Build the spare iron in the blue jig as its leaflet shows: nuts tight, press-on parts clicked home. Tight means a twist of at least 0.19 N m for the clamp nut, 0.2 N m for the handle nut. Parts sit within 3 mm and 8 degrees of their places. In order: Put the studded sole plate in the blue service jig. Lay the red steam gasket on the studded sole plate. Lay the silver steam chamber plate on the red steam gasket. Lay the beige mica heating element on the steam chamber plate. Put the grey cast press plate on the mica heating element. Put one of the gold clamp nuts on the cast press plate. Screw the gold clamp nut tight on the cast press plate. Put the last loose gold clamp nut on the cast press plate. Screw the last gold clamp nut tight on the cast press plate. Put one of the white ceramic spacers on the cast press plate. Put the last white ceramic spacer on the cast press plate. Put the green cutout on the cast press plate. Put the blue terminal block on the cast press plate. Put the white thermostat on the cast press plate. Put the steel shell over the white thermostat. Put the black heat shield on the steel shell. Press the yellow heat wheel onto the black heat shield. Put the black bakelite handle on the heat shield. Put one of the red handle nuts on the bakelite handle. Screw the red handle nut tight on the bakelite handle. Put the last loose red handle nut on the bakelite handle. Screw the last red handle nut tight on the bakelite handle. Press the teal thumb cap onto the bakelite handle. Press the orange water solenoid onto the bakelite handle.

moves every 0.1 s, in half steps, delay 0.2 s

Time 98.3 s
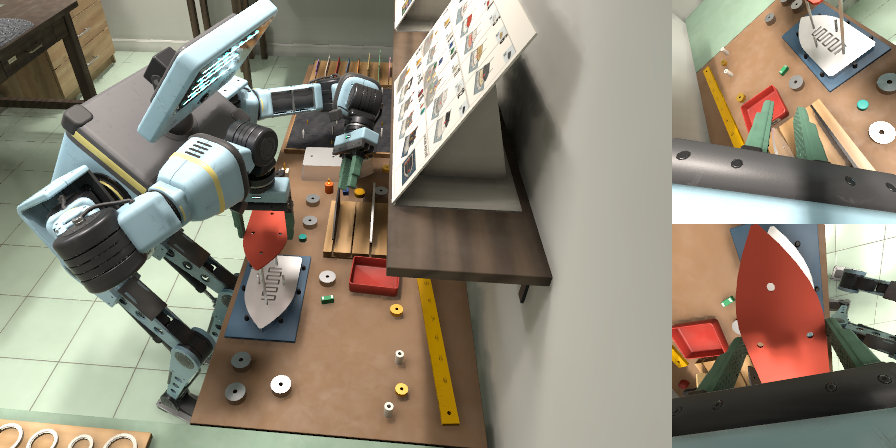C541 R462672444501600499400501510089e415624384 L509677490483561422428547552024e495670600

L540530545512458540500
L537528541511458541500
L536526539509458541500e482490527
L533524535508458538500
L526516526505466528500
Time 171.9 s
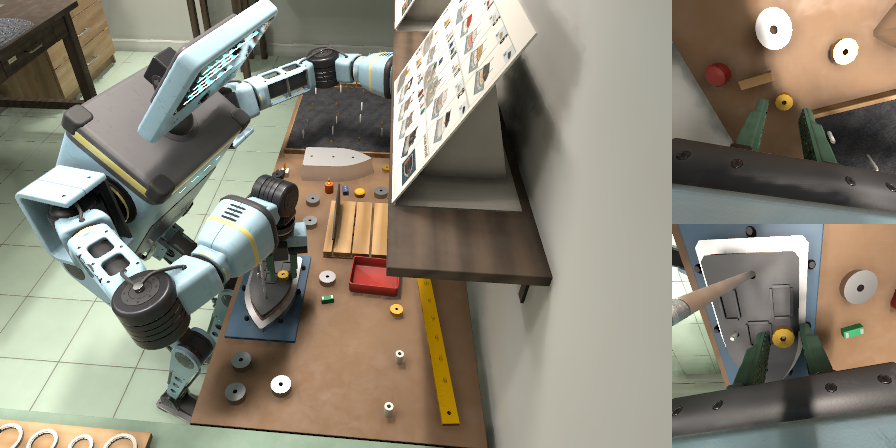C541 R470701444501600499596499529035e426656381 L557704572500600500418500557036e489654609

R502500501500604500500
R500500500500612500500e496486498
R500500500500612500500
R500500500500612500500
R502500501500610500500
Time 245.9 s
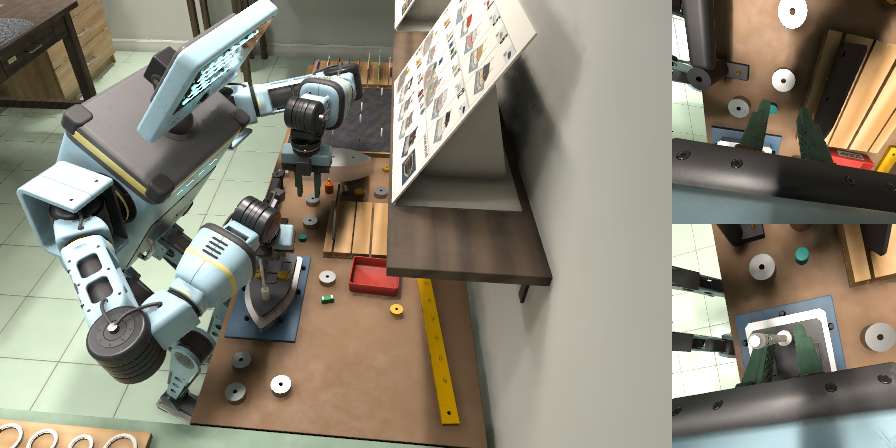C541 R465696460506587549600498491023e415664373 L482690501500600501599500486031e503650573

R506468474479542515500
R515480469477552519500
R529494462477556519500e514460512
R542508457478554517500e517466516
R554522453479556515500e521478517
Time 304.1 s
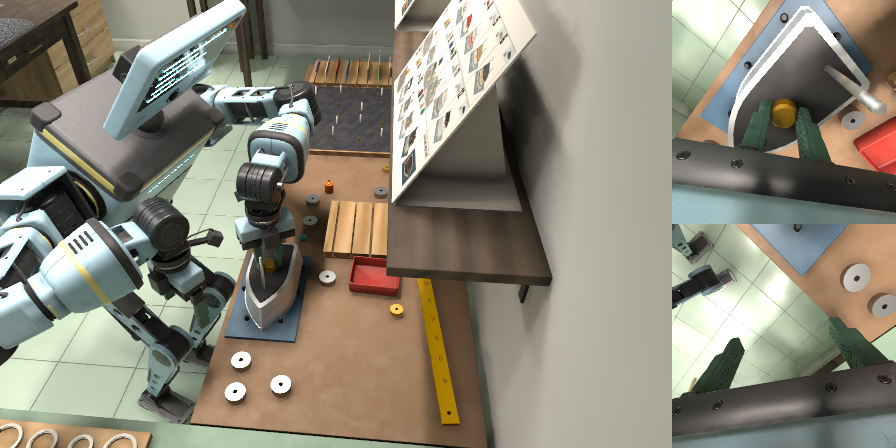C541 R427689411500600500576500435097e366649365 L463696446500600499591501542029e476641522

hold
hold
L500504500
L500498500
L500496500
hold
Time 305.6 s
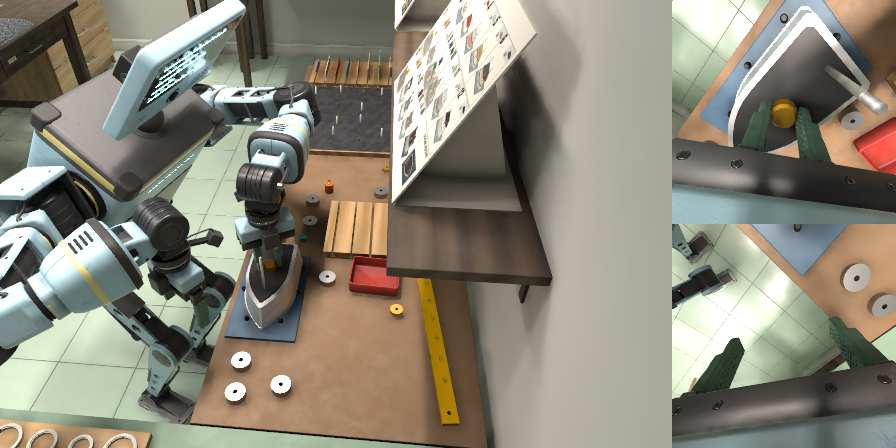C541 R427689411500600500576500435097e366650365 L463696446499600500591501542040e476641522

hold
hold
L500472500
L501444503e490466502
L501426518504508500500
L504422536506516500505
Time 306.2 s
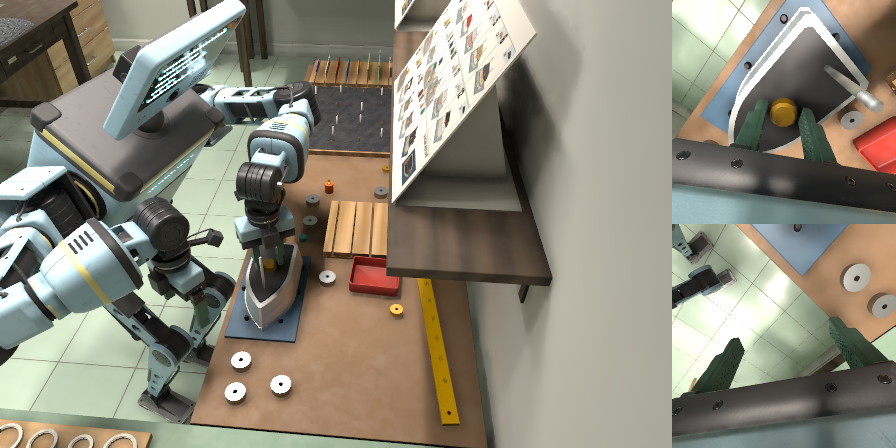C541 R427689411500600500576500435097e366650365 L463690446499600500591501541037e475637522

L507426557508520501500
L505440576510518502500
L503458590511516500500e518476566
L503478597511516500500e519482573
L501498600510516502500e522494576
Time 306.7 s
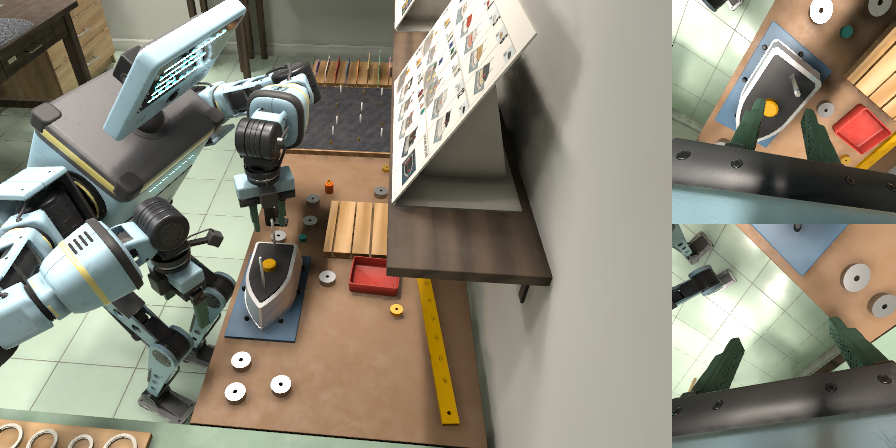C541 R427689411500600500576500435097e366650365 L464673460499600506596499528042e477629534

L499512601512516503500
L495524600513516501500
L492534596513514501500
L490542596514514502500e515518569
L489546593514514502500
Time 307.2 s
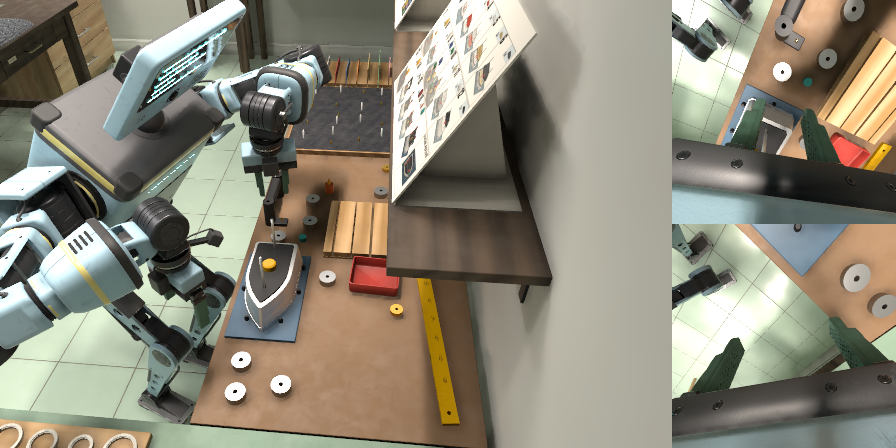C541 R427689411500600500576500435097e366650365 L464675487500599516599498513042e483631554

L486546592516516502500
L484546591518516503500
L479544591520518504500e502516546
L479538587520518504500e492492540
L486522555514512504500e492486525
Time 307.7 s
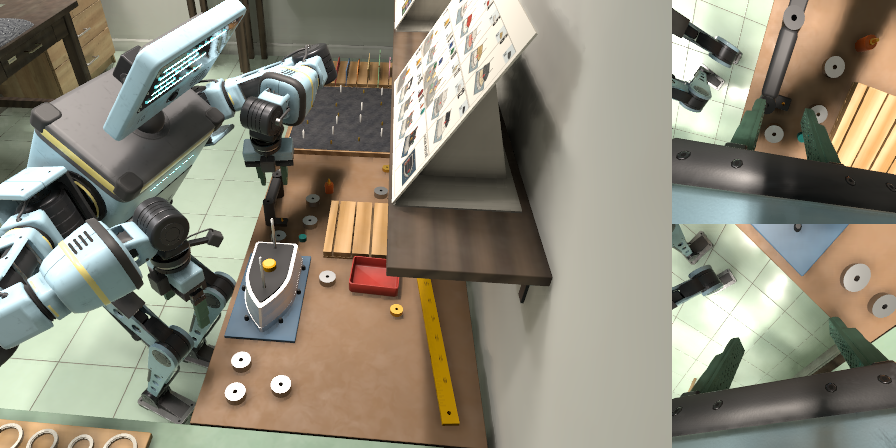C541 R427689411500600500576500435097e366650365 L459688515502595531600499496042e485636570

hold
hold
hold
L498524499501500498500
L498546499
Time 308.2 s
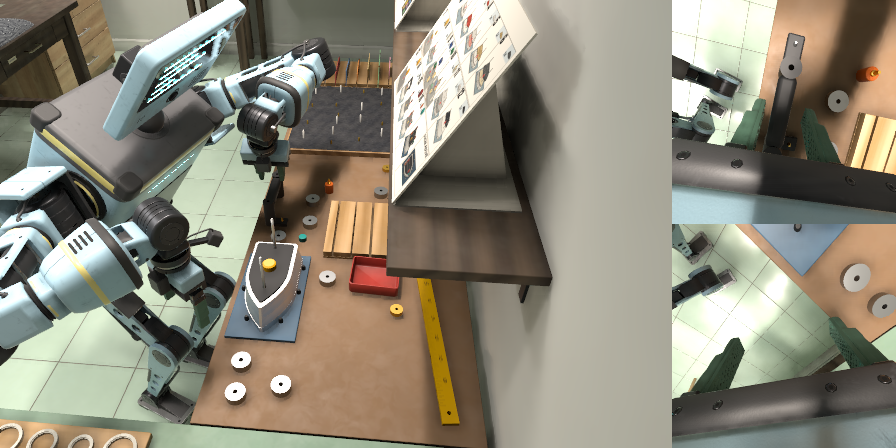C541 R427689410500600500576500435097e366650365 L457691522502593537600501491042e484634573

L500554500
L500550500501500498500
L498532499
hold
hold
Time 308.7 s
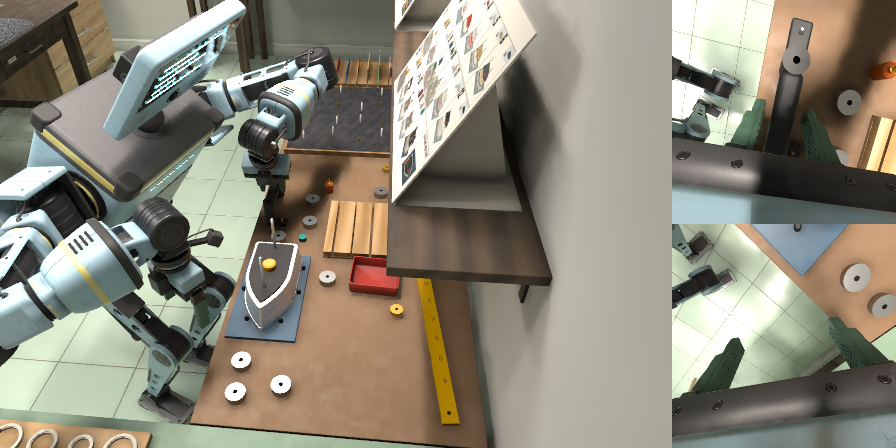C541 R427689411500600500576500435097e366650365 L457702522504593538600500490042e486641570

L500500500500500500460
L502500501500500500460
L500500500500500500464
hold
hold
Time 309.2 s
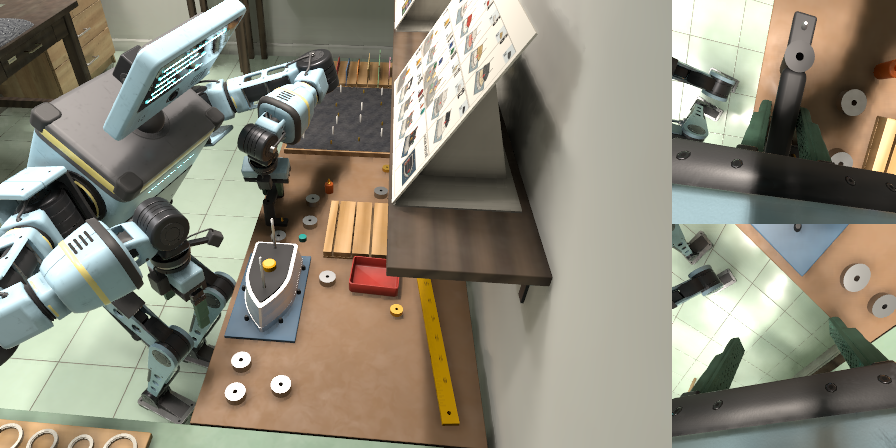C541 R427689411500600500576500435097e366650365 L457703521504593537600500490025e486641570

hold
R513500531 L502472501496494498500
R527500561 L509448504491486496500
R532500574 L532454518481474494500e481480572
R531500571 L557470530473460491500e475500611
R518500544 L574478540469454491500e465514626
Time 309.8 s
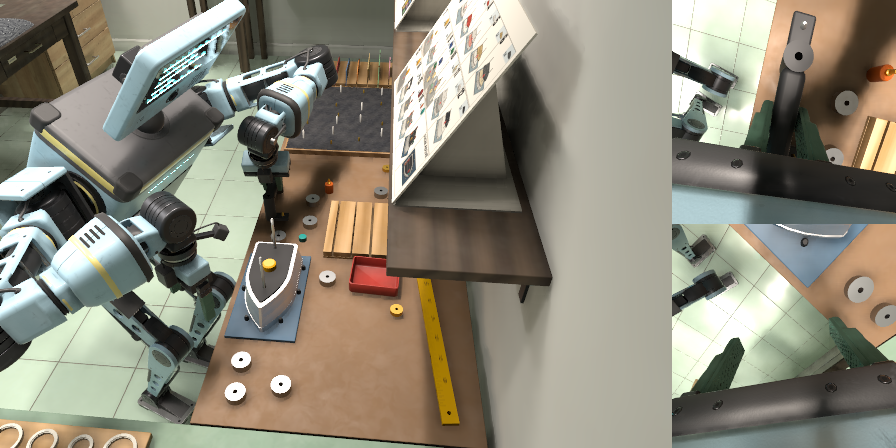C541 R430689419500600500576500435097e377647368 L459696522503594533600497498025e484637578

L580480542468452493500
R500500500502502501500 L573478539469452496500
L560480532470454498500
R500500500500500500500 L538488518483472499500
L513496505494490500500
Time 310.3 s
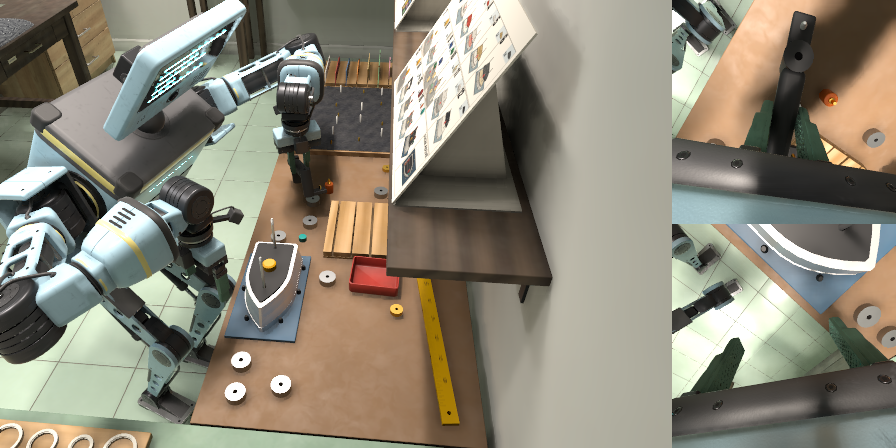C541 R434689427500600500575500434097e383646370 L478690533500600505591498542025e473644608

hold
hold
hold
B501498501
B501494504
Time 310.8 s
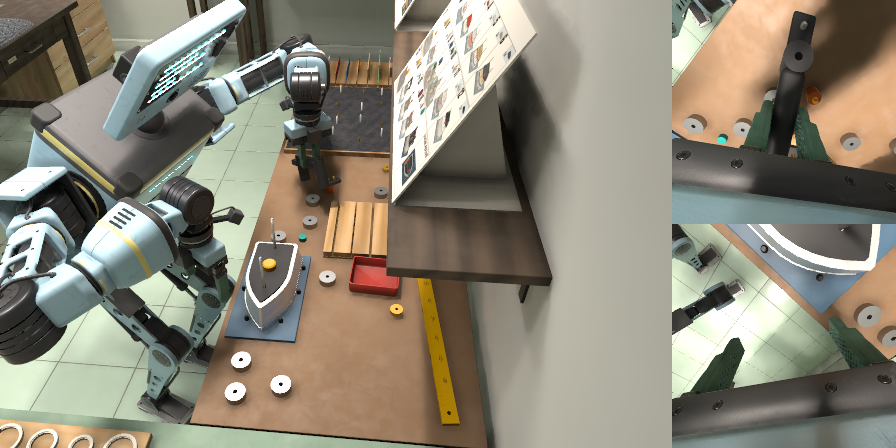C541 R434689427500600500575500434097e383646370 L481690534500600500587500549025e472645610

B502490506
B502486508
B503482511
L500498500 B504478514
B504475515
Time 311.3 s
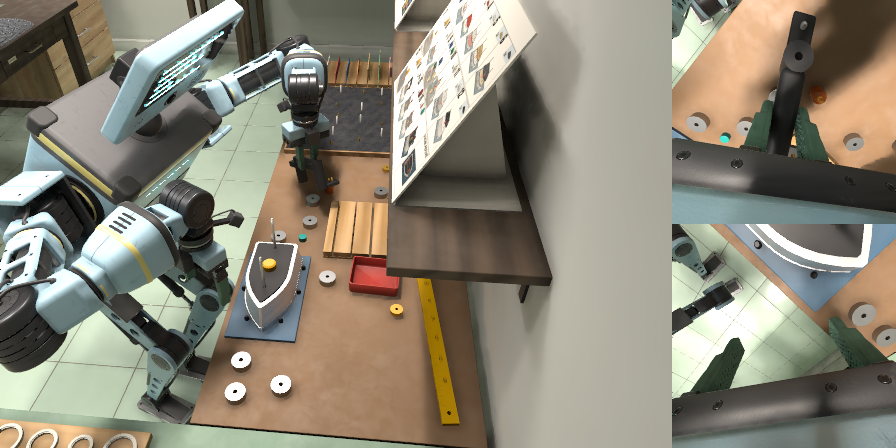C541 R435689423500600500577500436097e385646364 L479690531500600500586500552025e468645607

B504472517
B505470519
B506467520
B506465521
B507464522
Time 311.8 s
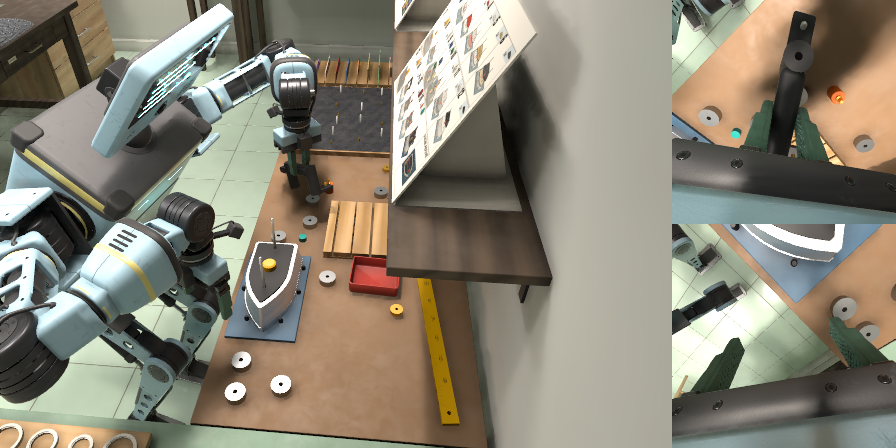C541 R437689411500600500582500442097e392646351 L474690523500600500582500558025e458645599

B507463523
B507462524
B506462524
B506463523
B506463522
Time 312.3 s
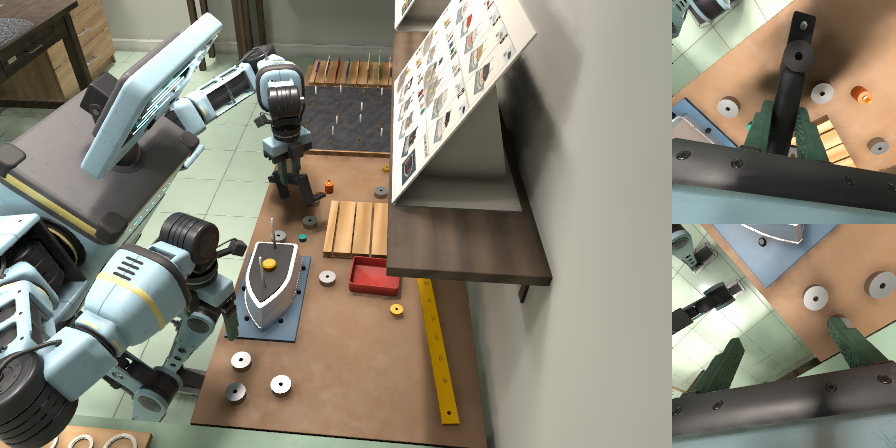C541 R441689398500600500587500450097e402646334 L468690512500600500576500565025e446645587

B507465521
B506466521
B506468520
B505471518
B504474516
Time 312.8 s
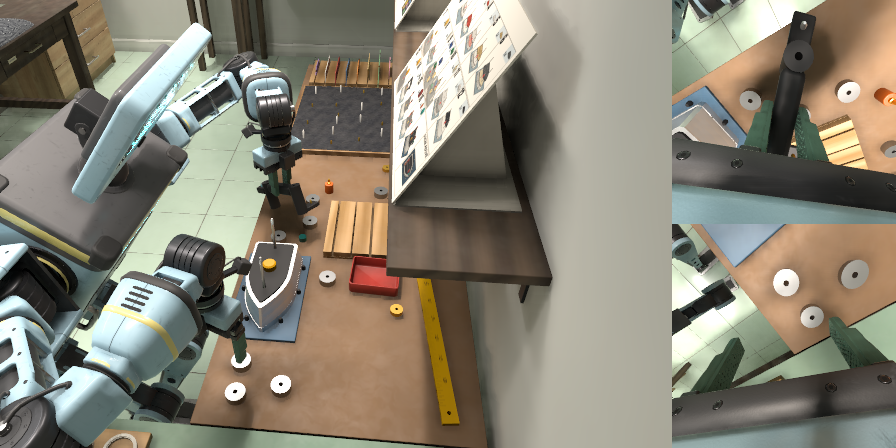C541 R446689386500600500590500457097e412646319 L463689502500600500571500571025e436645574

B504477514
B503481512
B503484510
B502488507
B501492505
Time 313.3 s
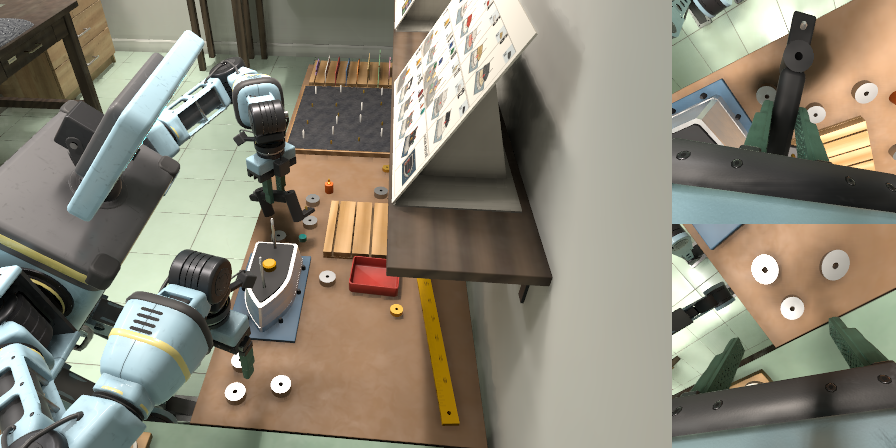C541 R450689380500600500592500461097e419646310 L461690497500600500567500574025e430645566

hold
hold
hold
hold
hold
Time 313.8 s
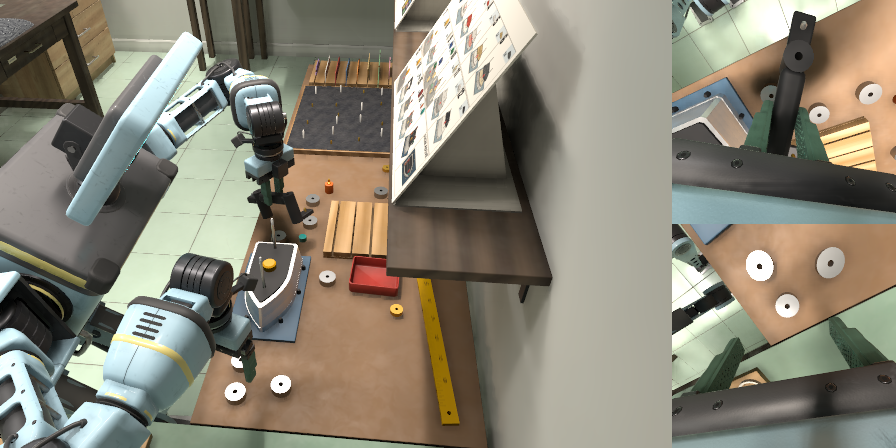C541 R450689379500600500592500462097e420646309 L461690496500600500567500574025e429645565

L494482489490478509500
L487464479482454516500
L484456476480446522500
L485456474480448522500
L488454471481448525500
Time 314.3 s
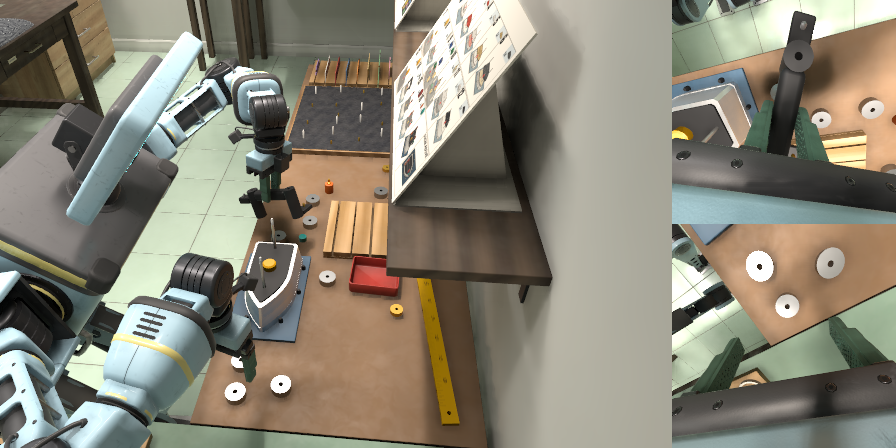C541 R450689379500600500592500462097e420646309 L459684492491599488544514589025e428644565

L491454470485448526500
L494452467488448528500
L498450464490448528500
L502450460492448529500
L505450457496448531500e526498480
